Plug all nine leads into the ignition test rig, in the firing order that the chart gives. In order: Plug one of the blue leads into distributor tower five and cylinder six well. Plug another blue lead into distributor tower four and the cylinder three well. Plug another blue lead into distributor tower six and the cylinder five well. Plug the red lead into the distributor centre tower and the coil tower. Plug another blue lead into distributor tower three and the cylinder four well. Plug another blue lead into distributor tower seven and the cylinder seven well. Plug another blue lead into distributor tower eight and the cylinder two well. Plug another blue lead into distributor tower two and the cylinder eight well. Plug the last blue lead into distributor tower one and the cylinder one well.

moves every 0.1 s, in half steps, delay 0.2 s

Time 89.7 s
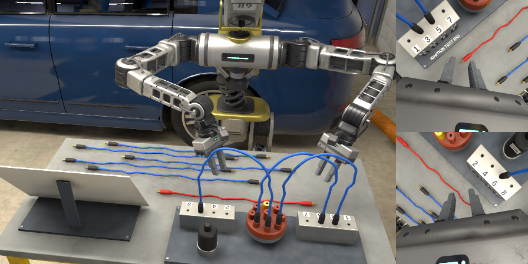C535 R515706490526594480436501423028e443646543 L597709486468593481450501586028e657647556

R456508534516478524500 L495506522510524474500
R457510531514480523500 L494508519510524474500
R456512528514480523500 L495508517511524472500
R454514526513478525500e504486499 L496508513509524471500
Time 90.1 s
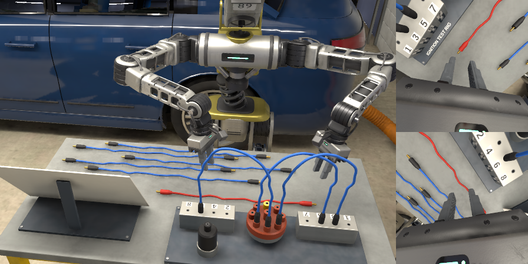C535 R506707498512599494449500414028e442644544 L596710491484598493466501594028e653645549

R455516524511478526500 L495510511506524473500
R458514521511478526500 L495512509504522472500
R457516518511480526500 L495514509503524471500
R456518514509480526500 L494514506503524471500
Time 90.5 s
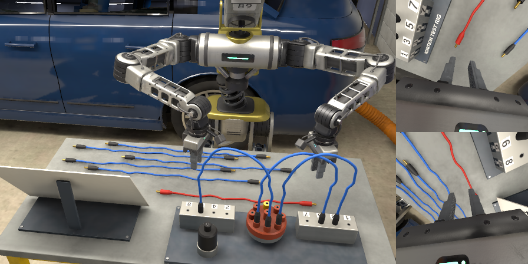C535 R497710504493600503464500407028e442642544 L595712494504600500484500599028e646643542

R459520512506478527500 L494516505503524471500e456490466
R458520508506480527500 L494518500501522471500e456488467
R456522507506482529500 L495518496497520470500
R456526505505486531500 L495522496497516468500
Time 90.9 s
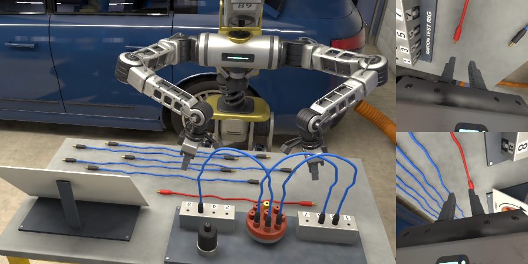C535 R486715507471595506481500402028e445642542 L594716495528596499504500600028e636640533

R458528502505490533500 L494524494496510465500
R458532495504496535500 L495528490497506463500
R458536493504498535500 L493532487497502463500
R464540489503500530500 L494540486497500470500
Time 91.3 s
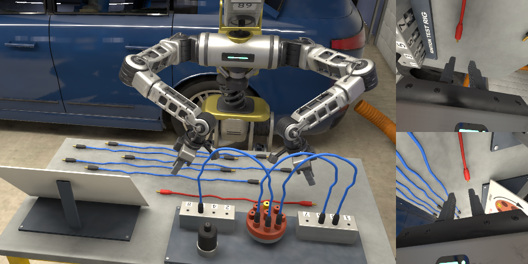C535 R477721507448585506488500401028e450644539 L593721493552585493512500599028e623642525

R469544486503500524500 L495544482497500476500
R479540485502500513500 L498540485498500487500
R491532489e517516493 L499532489
R497516495 L500516494
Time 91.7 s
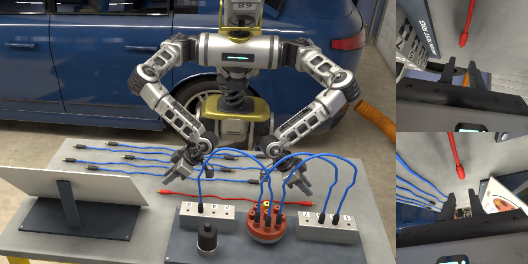C535 R470729505434575508488501401028e456649536 L592729490566575492512500599028e612648521

R501506498
L498500499
hold
hold
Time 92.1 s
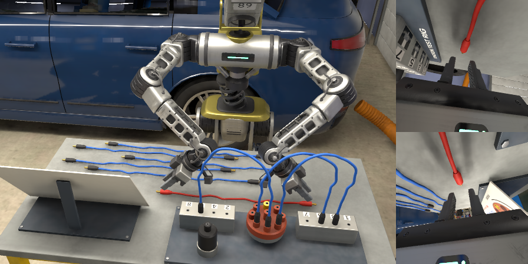C535 R470732503434575508488500401028e458651535 L592732489566574492512500599028e609651520

hold
R499510502499500502500 L502512501
R499522504 L504524501
R499532502 L504532501499498497500
R500534500 L502534501e484518497
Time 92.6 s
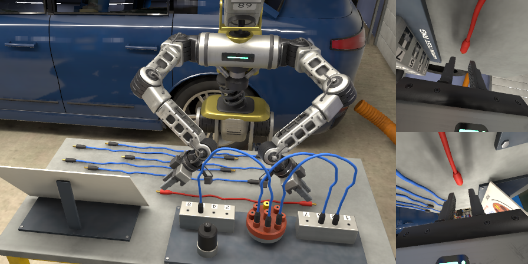C535 R470733504434575508488500401028e458652535 L592732489566575492512500599028e609651520

R500530500 L500530500500500500500
R500522500 L500522500
R500514500 L500514500
R500508500 L500508500
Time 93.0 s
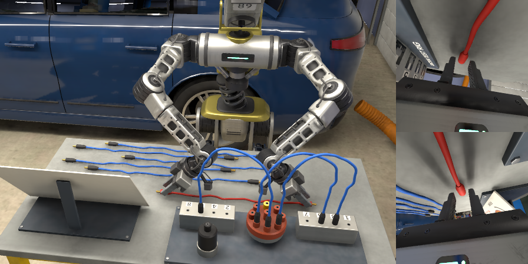C535 R469739504433574508488500401028e459657535 L592739489567574492512500599028e607655520

hold
hold
R500500500499500502472 L500500500500500500472
hold
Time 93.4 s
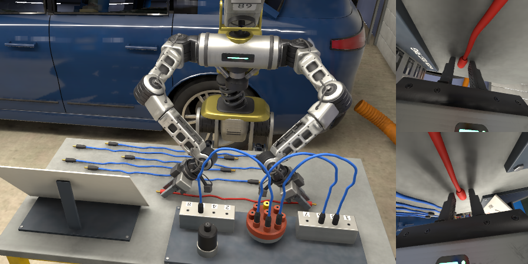C535 R469741504433574508488500401028e460658535 L592741489567574492512500599028e606656520

hold
hold
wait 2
R503480511499500497500 L501482511499498502500
R508462521500502494500 L499462523501494504500
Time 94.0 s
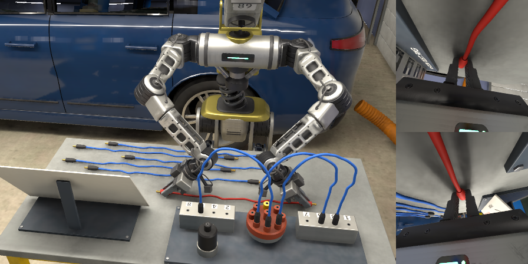C535 R469741504433574508488500401015e460658535 L592741489567574492512500599015e606656520

R512448529498506487500 L497448530501488511500
R512444529497512482500 L496444532503480518500
R511448524496514478500e456458520 L496446528501476523500
R512454521497514476500 L495452524501474525500
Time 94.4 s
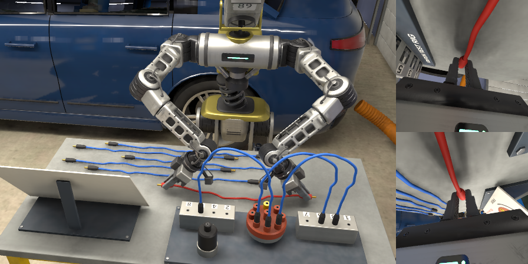C535 R471733509438578508485499401015e452651538 L592733494562578496506501600015e614650522

R513456519496514474500 L493458521500474527500
R510458514494514473500 L492460520498476527500
R510460509494514473500 L488460517496476528500
R512462508494512473500 L487462515496474528500
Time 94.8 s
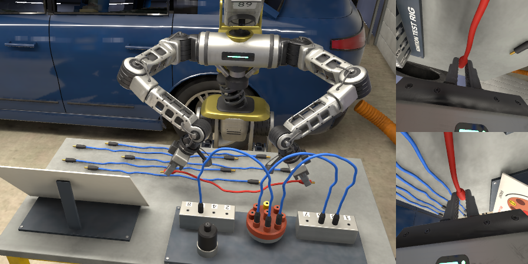C535 R473724512452587511476499403015e445645542 L591724499548587505489500599015e623645525

R511464504491512474500 L486464512494474527500
R512464502491514474500 L484464510492476525500
R513464498491514474500 L482466509490476524500
R514466494489514474500 L479468506490474526500e532490527
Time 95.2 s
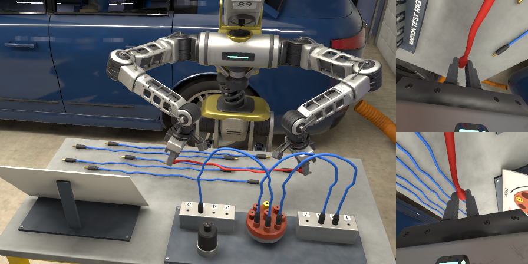C535 R476715514474596509466500406015e433641550 L588715503526596508468500595015e635642532

R516468490489514476500e474492530 L476470503490474526500e530490526
R514470488489514476500e477490528 L474470502488476526500
R515470484487514475500 L473472500487476523500
R514472481487512475500 L471474497487476523500
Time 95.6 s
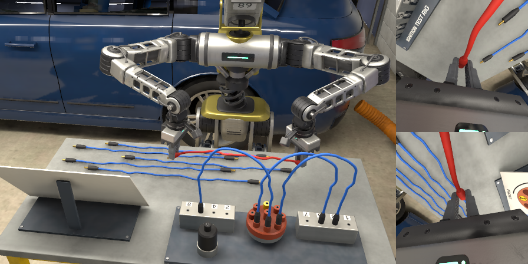C535 R479708513491600504457500410015e428640555 L583709504508600504453500588015e640640537

R513474477486512477500 L468474494485476522500
R514476475486514477500 L467476492483476522500
R515478473484514476500 L468478490481476521500
R514480469484514476500 L466480487481474521500
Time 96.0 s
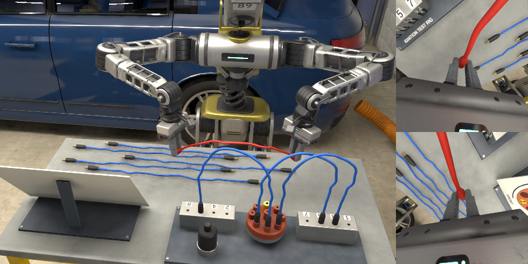C535 R482701508511599493447500415015e423641562 L576702503490599491436500577015e646640542

R513480466484514478500 L465482485481474519500
R512482462484512478500 L466486481480476519500
R511482457480512477500 L465486477478478518500
R510484453479510475500 L465486472476480518500
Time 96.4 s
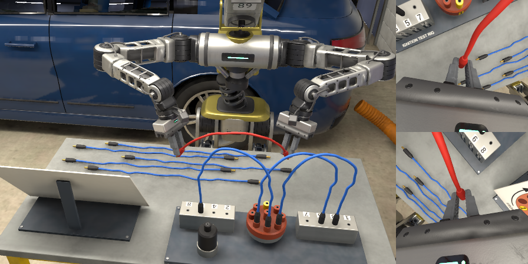C535 R485697503525595482439500420015e421642564 L570699500480595476424500565015e647641543

R510486447479508475500 L462488467471488518500
R511488438477504474500 L461490463469494520500e492510491
R511490430475502473500 L463494457468498522500e490514491
R510492421475500473500 L463498451471500520500
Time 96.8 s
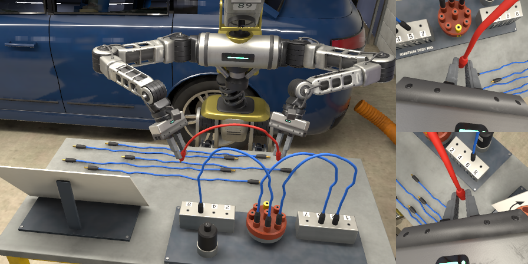C535 R487694492539585466434501425015e419646566 L562696494472585456416500554015e646642542

R507498408481500480500 L468504440476500516500
R507506397488500486500e540522445 L475510432484500510500
R512512395 L485516428
R519516397 L492522431497500501500e472506477
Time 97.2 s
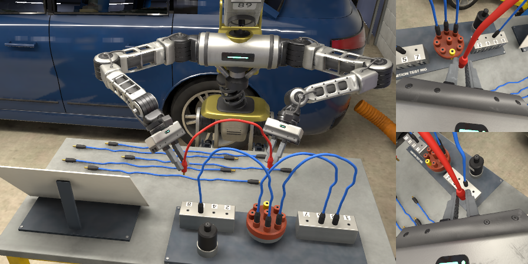C535 R489692475553570453433500425015e422651562 L554695484462570439415500553015e643646539

R535524406498502499500 L494530431
R549530417 L495534434
R554532435 L494534444
R555528452 L497528455
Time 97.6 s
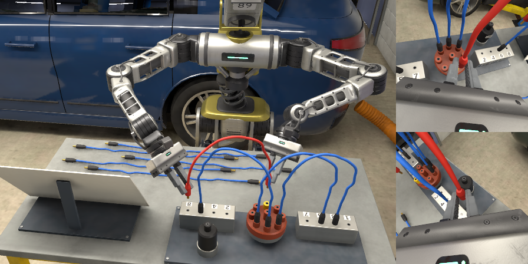C535 R494696454556567451433501426015e436656547 L552700468460567437415500553015e637648533

R543520469 L499520470
R531514482 L500514481
R516508490 L501508490
R507502498
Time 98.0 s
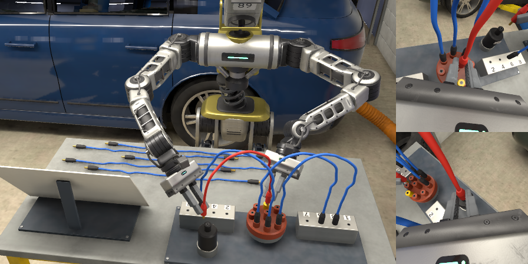C535 R504702442556567450433501426015e452660538 L551706458460567437415500553015e632651530

L500500500
hold
hold
hold
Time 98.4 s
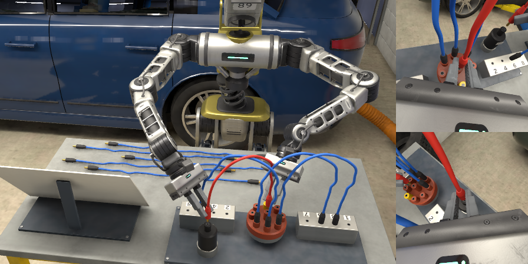C535 R506703441555567450433500426015e454661537 L551707457460567437415500553015e631652529

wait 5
R500508500502498501500 L501506503499500502500
R500516500 L501514503497498501500
R501520498 L502520501
R500522500 L500520500
R500522500 L500522500
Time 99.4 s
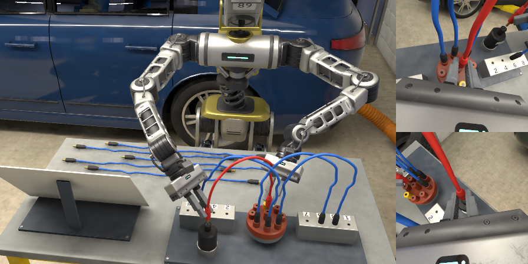C535 R506704441556567451434501425015e455661537 L551709458460566436415500553015e632653530

R500522500 L500524500e498508499
R500528500502500501500 L498530499e493508496
R500534500e509512497 L498532499
R500534500e509508499 L499534502
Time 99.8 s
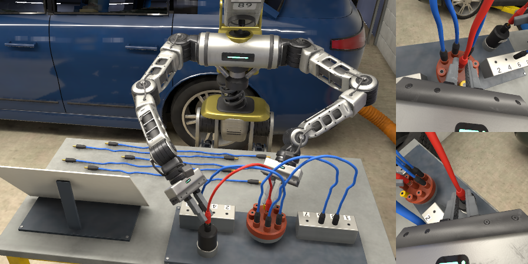C535 R506708441556567451434501425015e456665537 L551713457460565435415500552015e631656529

R500540500e509508499 L500540500
R500540500
hold
R501524498 L500522500
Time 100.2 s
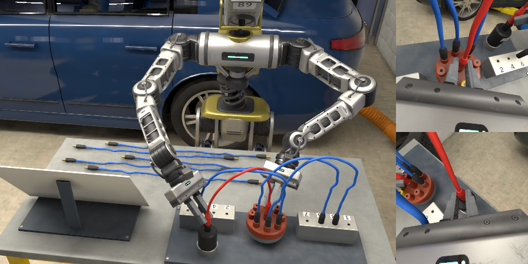C535 R506710441557566450434501425015e457665537 L551715457460564434415501552015e631657529

R501514498 L500514500
R500506500 L500504500
R500498500 L500498500
R500496500 L500496500
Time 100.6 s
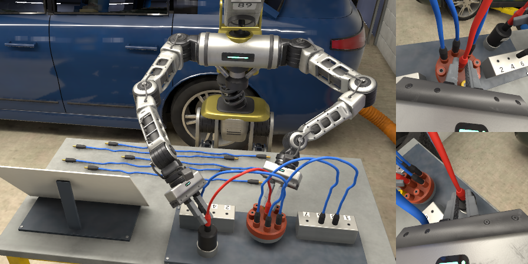C535 R506710441556566451434501425015e456664537 L551715457460565435415500552015e631656529

hold
hold
R500498500500500500510 L500498500500500500510
R500500500500500500508 L500498500500500500508
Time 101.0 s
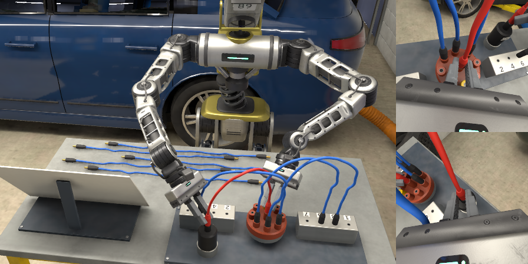C535 R506710441556567452434501425015e457664537 L551715457461566436415500552015e631656529

L499500502
R497500501 L501500503
R488490513 L508490515
R475476528 L514476529
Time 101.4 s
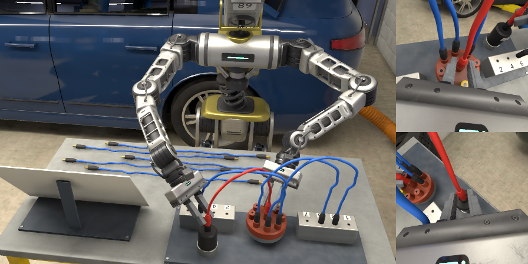C535 R506710441556567452434501425023e457664537 L551714457461566436415500552023e631655529

R461468546499498502500 L518468543
R450468560503496503500 L518468551503504499500
R443472570508494507500 L516472557508512494500
R440478578511490512505 L511476558514518490505
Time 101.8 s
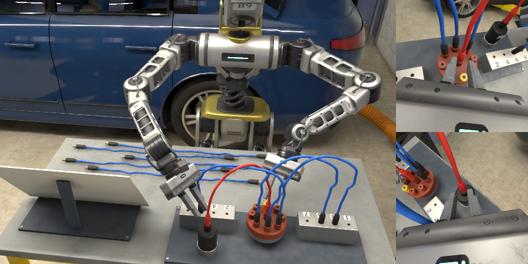C535 R501705447556567452434501425023e447661541 L554710463461566436415500552023e636654532

R443486577514488517500e448468538 L508484555517524486500
R447492571517486520500e460464534 L506490550520526483500
R448494568518486522500 L503494545520526481500e496462501
R445498569518486524500 L500496542521526479500
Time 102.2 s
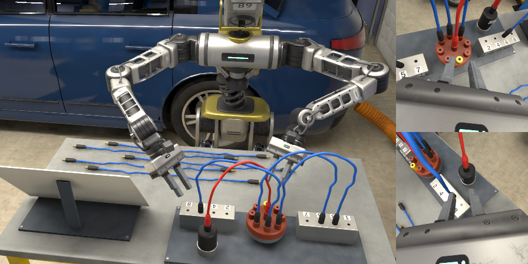C535 R489700463552575460439501421028e432655551 L556705475458574447422501562028e641647537

R443500568516486524500 L498496541519524479500
R443504570516486524500 L497500543519524479500
R441504568516486524500 L498502541517526478500
R439508567516486524500 L498504541517526478500
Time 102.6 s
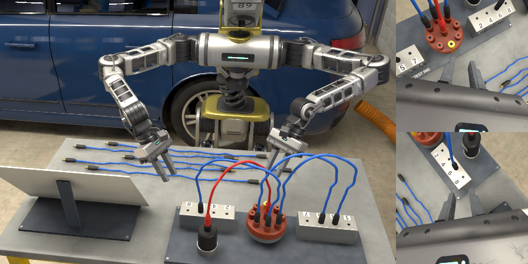C535 R476700479540588476447501415028e424648559 L556703486463588469437501577028e639640536

R437510568513486525500 L496506539515524478500
R436510566513486525500 L495506536514524475500
R436512564513486525500 L495508536512524474500
R434514563513486525500e481490536 L496510534510526474500e458484479
